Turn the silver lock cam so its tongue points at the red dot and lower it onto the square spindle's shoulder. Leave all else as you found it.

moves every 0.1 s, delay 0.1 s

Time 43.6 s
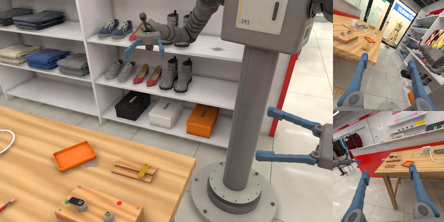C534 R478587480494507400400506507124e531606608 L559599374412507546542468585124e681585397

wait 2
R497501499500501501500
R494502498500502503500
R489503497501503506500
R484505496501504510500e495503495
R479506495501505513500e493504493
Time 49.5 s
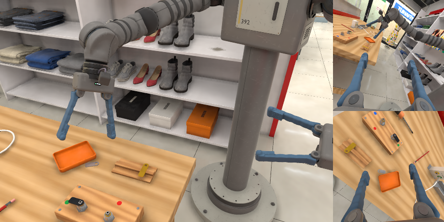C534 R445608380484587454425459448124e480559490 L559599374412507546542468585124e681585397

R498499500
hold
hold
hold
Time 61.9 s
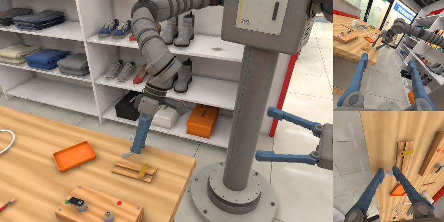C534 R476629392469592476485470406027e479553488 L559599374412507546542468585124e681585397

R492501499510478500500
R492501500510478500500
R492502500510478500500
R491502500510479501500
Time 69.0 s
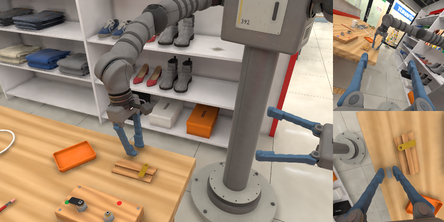C534 R475633395515599492454500411027e489555479 L559599374412507546542468585124e681585397

hold
R500503500
R501506500
R501508499
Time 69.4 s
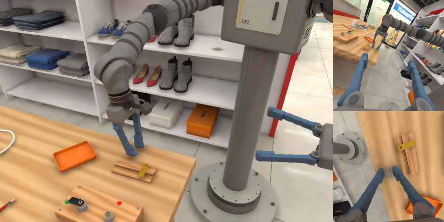C534 R475633395515598492454500411027e489555479 L559599374412507546542468585124e681585397

R501508499
R501506500
hold
hold
hold
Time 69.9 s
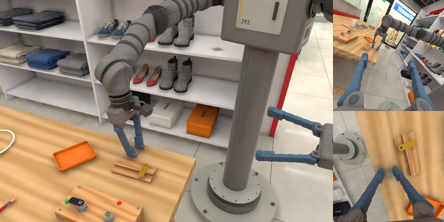C534 R475634395515599492454500411027e490556478 L559599374412507546542468585124e681585397

R501506500500500500490
R501506500500500500490
R501506500500500500490
hold
R501505499500500499492
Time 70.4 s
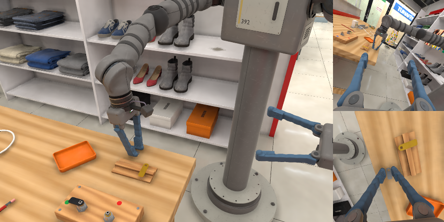C534 R475634395515599492454500411017e490556478 L559599374412507546542468585124e681585397

hold
hold
hold
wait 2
R500495500
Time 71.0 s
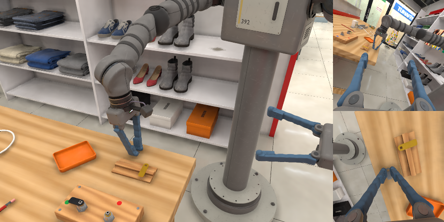C534 R475634394515599492454500411010e490556478 L559599374412507546542468585124e681585397

R500485499499501500500
R497480495498507499500
R494481491497515499500
R491488488497521498500
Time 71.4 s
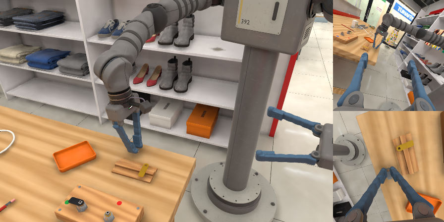C534 R475630394515598490450499413011e489555479 L559599374412507546542468585124e681585397

R490493486497523498500
R490496485496524498500
R490498485496524498500
R490499485496525498500
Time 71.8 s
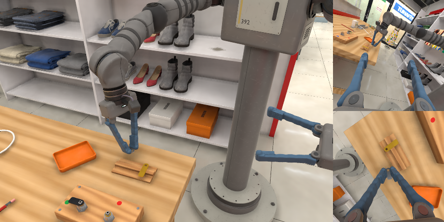C534 R472628389514598483430498429011e489554479 L559599374412507546542468585124e681585397

R489499485496525498500
R489500485496525499500
R489499485496525499500
R490499485496524499500
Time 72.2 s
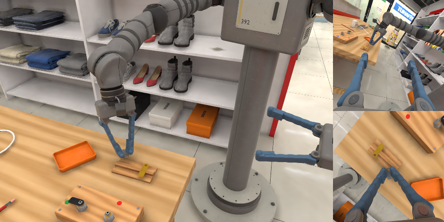C534 R468628385510596476413497451011e489555479 L559599374412507546542468585124e681585397

R490499485496524498500
R491501486496523498500
R491503488496520499500
R494506491497514499500
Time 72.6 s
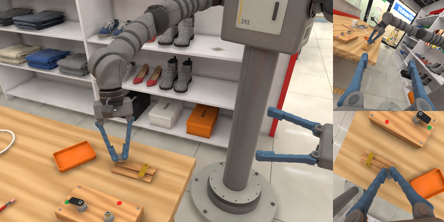C534 R465628380505595470403498476011e490555478 L559599374412507546542468585124e681585397

R496509495498508500500
hold
hold
hold
